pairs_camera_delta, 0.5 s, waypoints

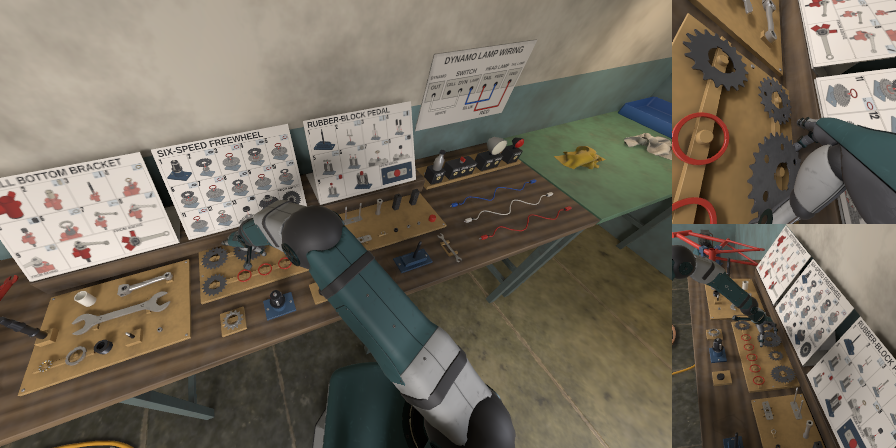R -301 88 924, 16 39 91, -93 -24 27, 96, tips 16 -8 122, 26 141 100, 5 113 125. Base. Camera 796, 0 -64 -77

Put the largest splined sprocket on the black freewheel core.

position x=+6 y=-6 z=-22 rotation rx=+0.3 ry=-0.2 rz=-0.2 thumb thumb_x=-1 thumb_y=+10 thumb_z=+2 index index_x=+0 index_y=+0 index_z=+0 middle middle_x=+0 middle_y=-12 middle_z=+2
